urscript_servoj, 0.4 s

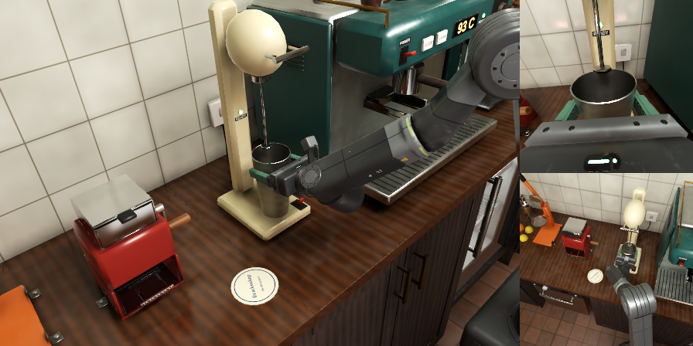R joints 57 35 91 58 -40 -44, 269 -604 161, 0 -98 -17, -100 0 0, 85. Torso joints 468. Camera 790 54 718, -49 -66 -57, -77 64 -8
servoj([0.9897, 0.6135, 1.5901, 1.0042, -0.7009, -0.7621])
rq_move(57)
set_torso([0.468])

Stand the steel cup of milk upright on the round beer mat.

servoj([0.9929, 0.6003, 1.5836, 1.0254, -0.6862, -0.7907])
rq_move(88)
